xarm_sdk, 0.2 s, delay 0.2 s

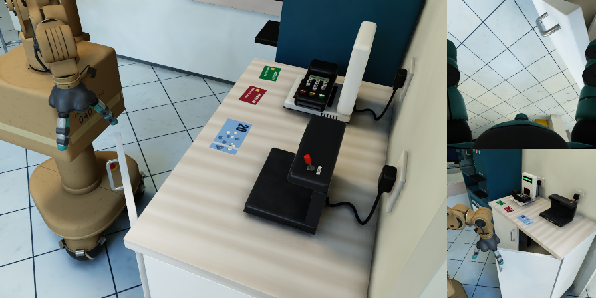R 392 -309 924, 2 0 -100, 92 -39 2, 133, tips 0 -80 120, 70 40 120, -70 41 119. Camera 1008 -910 1545, -26 70 -66, 93 38 3
arm.set_servo_cartesian([392.2, -309.4, 923.7, 178.9, -0.5, 67.2])
arm.set_gripper_position(850)
arm.move_thumb(0.0, -80.4, 119.6)
arm.move_index(69.5, 40.2, 119.6)
arm.move_middle(-70.2, 40.5, 119.4)

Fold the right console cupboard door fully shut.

arm.set_servo_cartesian([364.2, -349.9, 876.1, 179.9, 0.0, 57.9])
arm.move_thumb(0.0, -80.3, 119.6)
arm.move_middle(-70.3, 40.2, 119.5)
